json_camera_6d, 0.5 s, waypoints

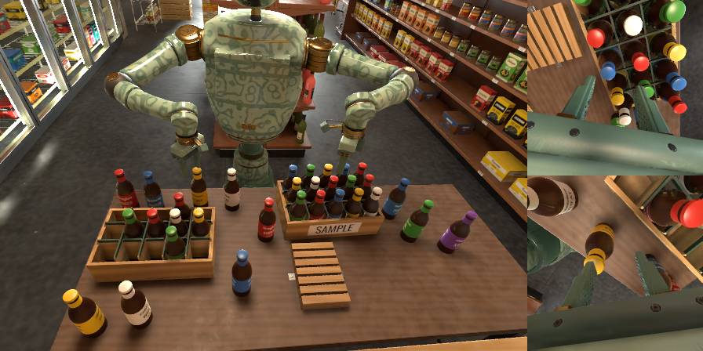R -253 -23 1009, -6 75 66, -51 54 -67, 52. L 258 -35 947, -6 75 66, 39 -60 70, 52. Base. Camera 898, 6 -75 -66
{"right": {"position": [-0.253, -0.023, 1.009], "rotation": [0.858, 0.377, -0.349, -0.509, 0.541, -0.669], "gripper": 0.052}, "left": {"position": [0.258, -0.035, 0.947], "rotation": [-0.920, -0.300, 0.253, 0.387, -0.596, 0.704], "gripper": 0.052}, "base": [0.000, 0.000, 0.000]}

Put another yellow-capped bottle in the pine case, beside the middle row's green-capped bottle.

{"right": {"position": [-0.245, -0.043, 1.039], "rotation": [0.858, 0.380, -0.345, -0.510, 0.549, -0.662], "gripper": 0.052}, "left": {"position": [0.258, -0.035, 0.947], "rotation": [-0.920, -0.299, 0.253, 0.387, -0.595, 0.704], "gripper": 0.052}, "base": [0.000, 0.000, 0.000]}
